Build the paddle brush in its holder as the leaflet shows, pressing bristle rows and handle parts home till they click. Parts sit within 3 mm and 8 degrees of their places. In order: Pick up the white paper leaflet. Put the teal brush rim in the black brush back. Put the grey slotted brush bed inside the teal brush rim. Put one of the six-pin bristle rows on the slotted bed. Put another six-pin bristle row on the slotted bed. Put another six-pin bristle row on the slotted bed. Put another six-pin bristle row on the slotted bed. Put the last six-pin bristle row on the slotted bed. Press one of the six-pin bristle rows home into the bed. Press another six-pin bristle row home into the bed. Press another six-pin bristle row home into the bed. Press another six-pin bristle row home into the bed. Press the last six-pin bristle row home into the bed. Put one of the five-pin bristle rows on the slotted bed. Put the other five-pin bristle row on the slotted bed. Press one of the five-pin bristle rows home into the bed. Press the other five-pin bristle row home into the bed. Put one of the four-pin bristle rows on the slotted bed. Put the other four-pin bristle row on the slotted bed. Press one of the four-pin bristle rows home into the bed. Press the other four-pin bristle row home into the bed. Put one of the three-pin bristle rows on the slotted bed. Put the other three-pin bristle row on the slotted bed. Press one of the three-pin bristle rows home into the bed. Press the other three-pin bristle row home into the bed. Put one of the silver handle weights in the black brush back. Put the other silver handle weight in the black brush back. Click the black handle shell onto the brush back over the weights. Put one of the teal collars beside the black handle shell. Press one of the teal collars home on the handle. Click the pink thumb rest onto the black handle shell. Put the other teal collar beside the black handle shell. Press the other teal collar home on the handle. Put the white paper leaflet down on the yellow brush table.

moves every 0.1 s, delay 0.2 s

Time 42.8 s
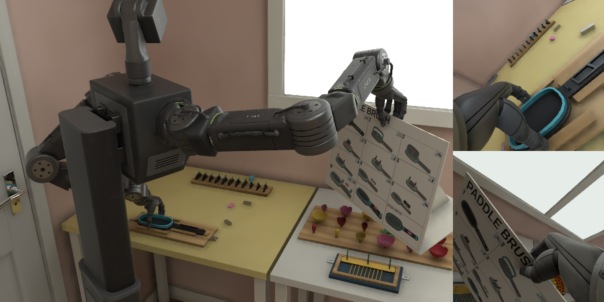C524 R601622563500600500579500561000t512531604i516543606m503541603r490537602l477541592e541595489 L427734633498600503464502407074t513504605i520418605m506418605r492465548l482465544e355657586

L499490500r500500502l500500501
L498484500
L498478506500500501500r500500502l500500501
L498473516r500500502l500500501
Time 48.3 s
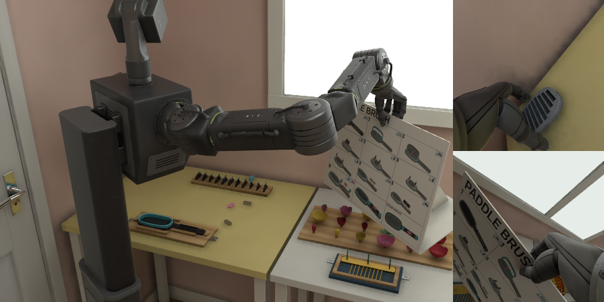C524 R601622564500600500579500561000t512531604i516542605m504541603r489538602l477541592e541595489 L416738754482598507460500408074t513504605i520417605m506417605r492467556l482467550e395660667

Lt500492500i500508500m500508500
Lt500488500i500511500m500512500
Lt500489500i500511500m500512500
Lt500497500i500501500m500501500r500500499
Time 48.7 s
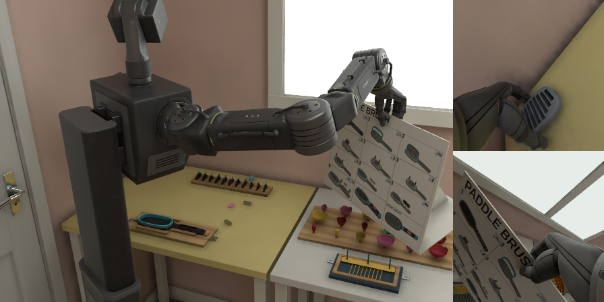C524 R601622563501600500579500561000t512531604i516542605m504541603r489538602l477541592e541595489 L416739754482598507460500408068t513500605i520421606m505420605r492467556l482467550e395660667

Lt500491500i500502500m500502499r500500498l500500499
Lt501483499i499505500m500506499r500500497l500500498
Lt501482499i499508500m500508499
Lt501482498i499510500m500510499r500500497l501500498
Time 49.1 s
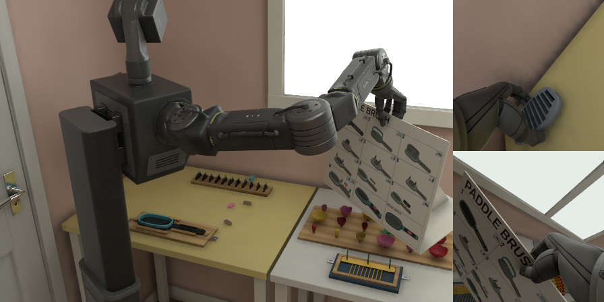C524 R601622563500600500579500561000t512531604i516542605m504541603r489538602l477541592e541595489 L416739754482598507460500408055t513494605i520426606m506426605r492467555l482467550e395660667

Lm499511499l501500498
Lr500500498
Lr500500498l500500498
hold
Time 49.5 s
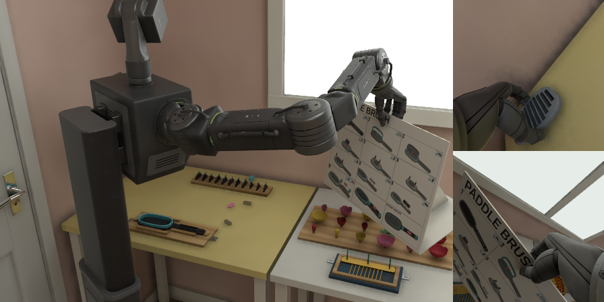C524 R601622563500600500579500561000t512531604i516542605m504541603r489538602l477541592e541595489 L416739754482598507460500408053t513493605i520427606m505427605r492467552l483467547e395660667

Lr500500498l500500498
hold
L500491499
L500475499t500482498m500509499r499499499l500499499
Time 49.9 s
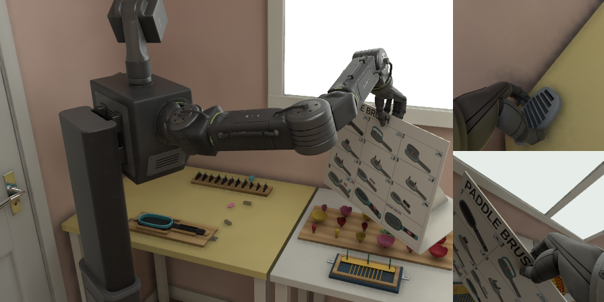C524 R601622563501600500579500561000t512531604i516542605m504541603r489538602l477541592e541595489 L416739754482598507460500408053t513493605i519427606m505427605r492467549l483467545e395660667

L502460494
L508449484
L516454469
L525467453r500499499l500499499
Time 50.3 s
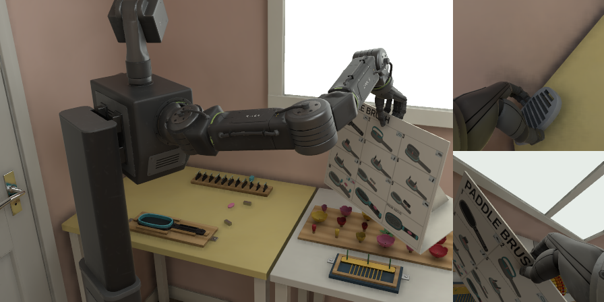C524 R601622564500600500579500561000t512531604i516542605m504541603r489538602l477541592e541595489 L417731753482598508461500408053t512493605i520427606m505427606r491466548l482466544e389659666

L532483442
L535492436
L536496434
L535496434
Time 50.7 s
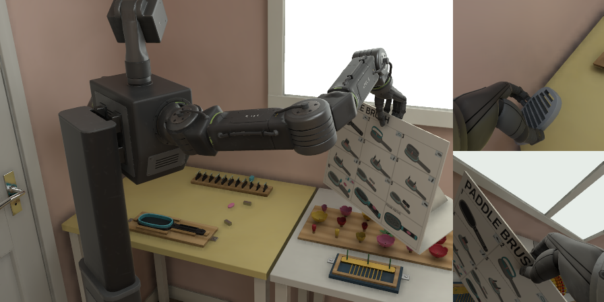C524 R601622563500600500579500561000t512531604i516542605m504541603r489538602l477541592e541595489 L422721738482598508460500408053t512493605i520427606m505427606r492465547l482465543e374656660

L534497433e491511468
L532497433
L529498431
L526499430
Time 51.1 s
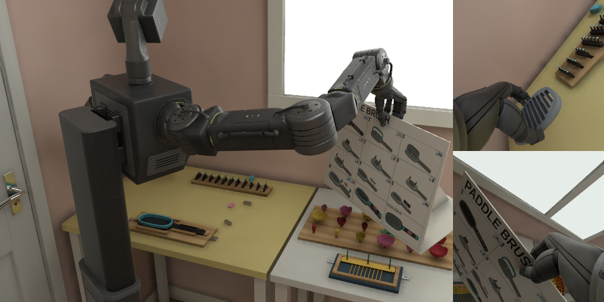C524 R601622563500600500579500561000t512531604i516542605m504541603r489538602l477541592e541595489 L430719715482598508460500408053t512493605i520427606m505427606r492465547l482465543e367660649

L521500428
L517501426
L511501425e494505456
L507502425e493501454
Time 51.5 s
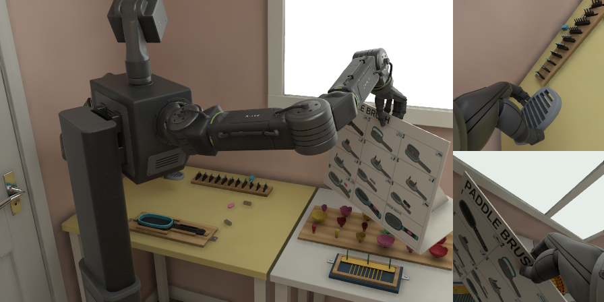C524 R601622563500600500579500561000t512531604i516542605m504541603r489538602l477541592e541595489 L434719691482598508460500408053t512493605i520427606m505427606r492465547l482465543e364664638

L504502425e492497453
L502503425e495495447
L502503425e501494434
L501503425e503491431
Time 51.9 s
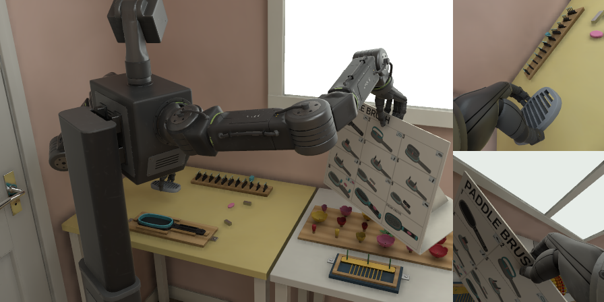C524 R601622563500600500579500561000t512531604i516542605m504541603r489538602l477541592e541595489 L432720667482598508460500408053t512493605i520427606m505427606r492465547l482465543e358664623

L501507429e504487437
L501513435e504485449
L500520450e505489464
L499525468e506496479
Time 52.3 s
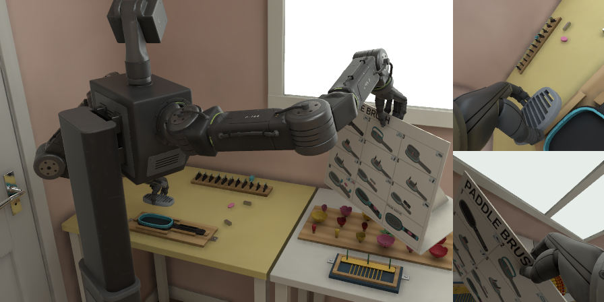C524 R601622563500600500579500561000t512531604i516542605m504541603r489538602l477541592e541595489 L429721643482598508460500408053t512493605i520427606m505427606r492465547l482465543e355662603

L499523484
hold
hold
hold
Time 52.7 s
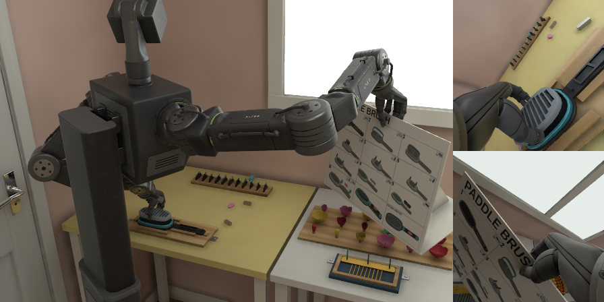C524 R601622563500600500579500561000t512531604i516542605m504541603r489538602l477541592e541595489 L427728633482598508460500408053t512493605i520427606m505427606r492465547l482465543e355659593

hold
hold
hold
hold
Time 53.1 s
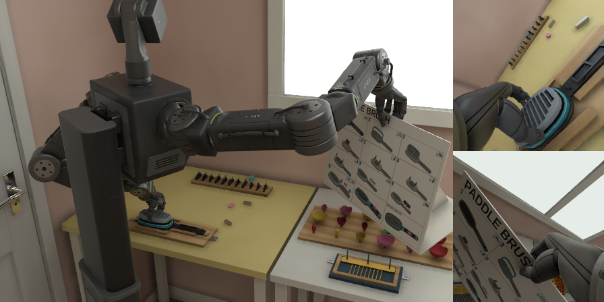C524 R601622563500600500579500561000t512531604i516542605m504541603r489538602l477541592e541595489 L427729632482598508460500408053t512493605i520427606m505427606r492465547l482465543e355660593

hold
hold
hold
hold
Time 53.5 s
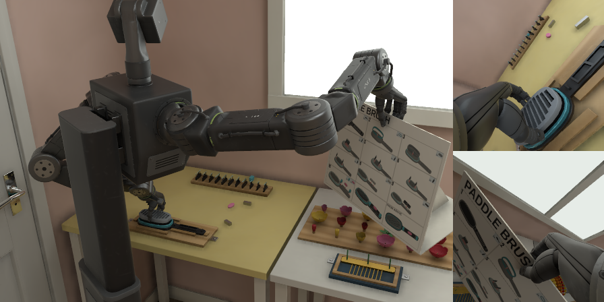C524 R601622563500600500579500561000t512531604i516542605m504541603r489538602l477541592e541595489 L427729632482598508460500408053t512493605i520427606m505427606r492465547l482465543e355660593

hold
hold
L498501501
hold
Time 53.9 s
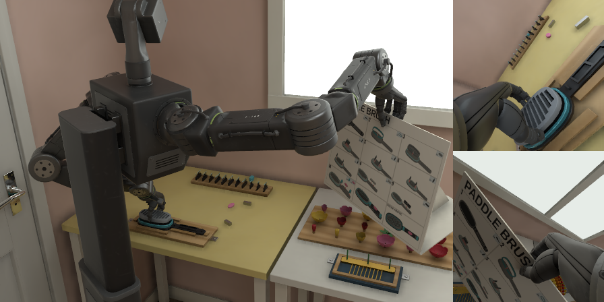C524 R601622563500600500579500561000t512531604i516542605m504541603r489538602l477541592e541595489 L427729632482598508460500408053t512493605i520427606m505427606r492465547l482465543e355660593

hold
hold
hold
L499502500500499500500
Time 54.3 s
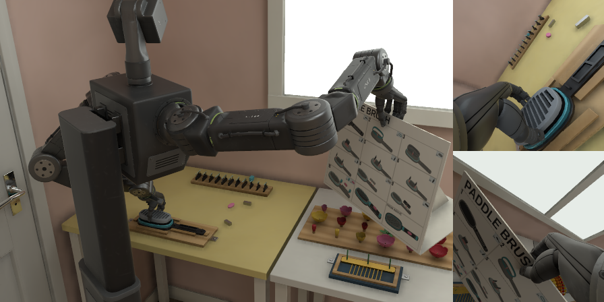C524 R601622563500600500579500561000t512531604i516542605m504541603r489538602l477541592e541595489 L427730633482598508460500408053t512493605i520427606m505427606r492465547l482465543e355660593

L499505500501498501500
L499507500
L499507500
L499506500
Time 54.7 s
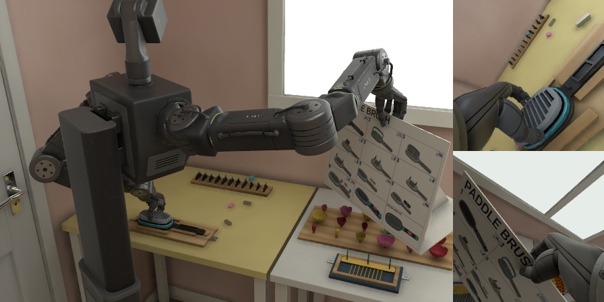C524 R601622563500600500579500561000t512531604i516542605m504541603r489538602l477541592e541595489 L427731633481598508462500408053t512493605i520427606m505427606r492465547l482465543e356660593

hold
L498502500
hold
hold
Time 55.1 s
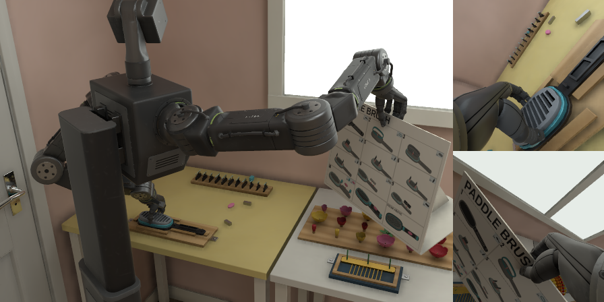C524 R601622563500600500579500561000t512531604i516542605m504541603r489538602l477541592e541595489 L427732633481598508462501407053t512493605i519427606m505427606r492465547l482465543e357661592

Lt500489499i500506500m501506499r500499500
Lt500498500i500501500m500501500r500499500
Lt500501500i500499500m500499500r500501500
Lt500501500i500498500m499498500r500501500
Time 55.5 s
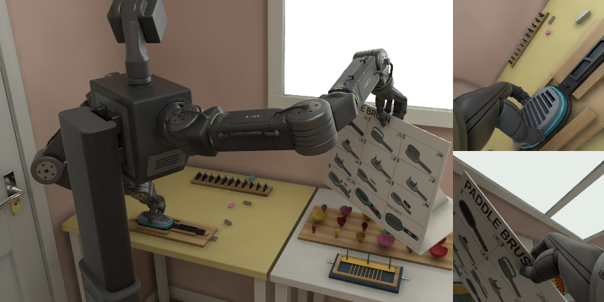C524 R601622563500600500579500561000t512531604i516542605m504541603r489538602l477541592e541595489 L427732633481598508462501407053t512493605i520427606m505427605r492465547l482465543e357661592

Lt500501500i500498500m500498500
Lt500502500i500497500m500497500
Lt500506500i500494500m500495500r500500502l500500501
Li500493500r500501505l500501504
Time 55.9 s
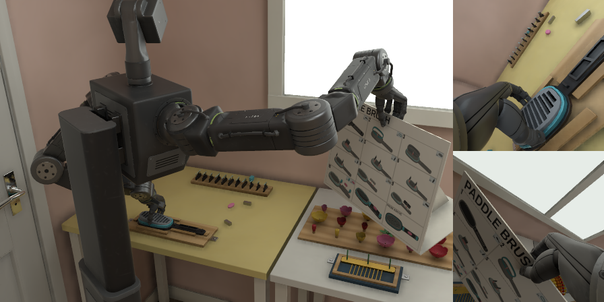C524 R601622563500600500579500561000t512531604i516542605m504541603r489538602l477541592e541595489 L427732633481598508462501408058t512495605i520425606m505425606r492466547l482465543e357661592

Li500497500
Li500501500
L499499500r500500502l501501503
L498496500
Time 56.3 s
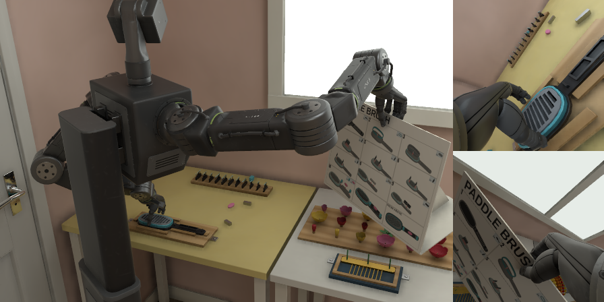C524 R601622563500600500579500561000t512531604i516542605m504541603r489538602l477541592e541595489 L427732633481598508462500407068t512501605i520420606m505420606r492467552l482466546e357661592

L498491500r500500502
L498486500l500500501
L499481500r500500502l500500501
Rt500515495 L499478500l500500501
L499480500
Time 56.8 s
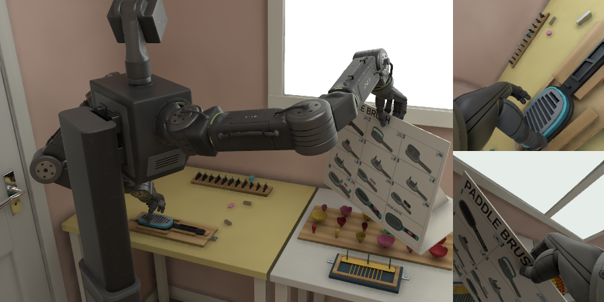C524 R601622563500600500579500561000t512531604i516542605m504541603r489538602l477541592e541595489 L427730633481598508462500408068t512501605i520421606m505420606r492467554l482467549e356660592

L498486500
hold
L498498500
hold
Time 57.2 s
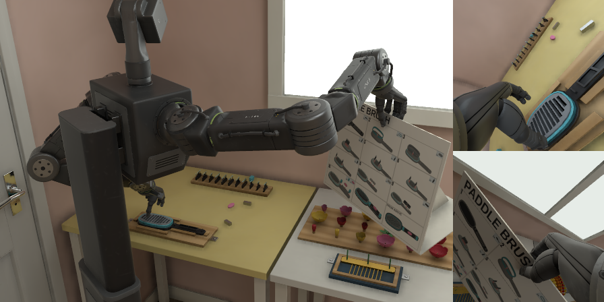C524 R601622563500600500579500561000t512531605i516542605m504541603r489538602l477541592e541595489 L427724633481598508462500408068t512501605i520421606m505420606r492467556l482467550e355659591

hold
hold
hold
hold
